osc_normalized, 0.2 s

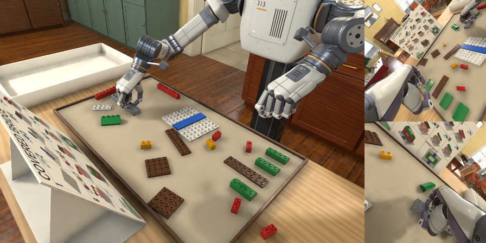R 625 -210 23, 0 -1 -100, 100 1 0, 7, tips 18 31 106, 18 63 108, 7 43 68, -10 41 61, -21 40 55. L 520 268 180, 0 0 -100, -90 43 0, 14, tips 17 -27 106, 18 -67 108, 6 -43 74, -10 -40 66, -21 -39 59. Base. Camera 1029 460 519, -57 -57 -59, -72 69 3

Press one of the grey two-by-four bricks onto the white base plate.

[-0.001, 0.000, 0.058, 0.000, 0.001, 0.007, 0.92, 0.000, 0.000, 0.000, 0.000, 0.000, 0.000, 0.000, 0.000, 0.000, 0.000, 0.000, 0.000, 0.000, 0.000, 0.000, 0.000, 0.000, 0.000, 0.000, 0.000, 0.000, 0.70, 0.000, 0.000, 0.000, 0.000, 0.000, 0.000, 0.000, 0.000, 0.000, 0.000, 0.000, 0.000, 0.000, 0.000, 0.000, 0.000, 0.000, 0.000]
